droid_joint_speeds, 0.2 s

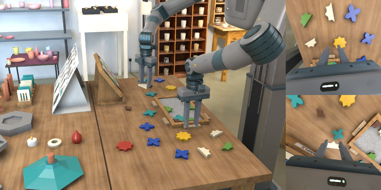R joints 52 44 -85 106 -123 77 36, 502 -232 72, 1 0 -100, -49 87 -1, 48. L joints 63 48 -109 118 53 -66 -4, 418 248 64, 0 0 -100, 100 8 0, 35. Torso joints 909. Base. Camera 893 1299 683, -22 -89 -40, -97 24 1

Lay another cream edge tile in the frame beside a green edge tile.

[-0.19, -0.49, 0.09, 0.16, -0.23, 0.42, 1.30, 0.70, 0.01, 0.52, -0.01, -0.13, 0.14, 0.31, -0.49, 0.73, 0.000, 0.000, 0.000, 0.00]
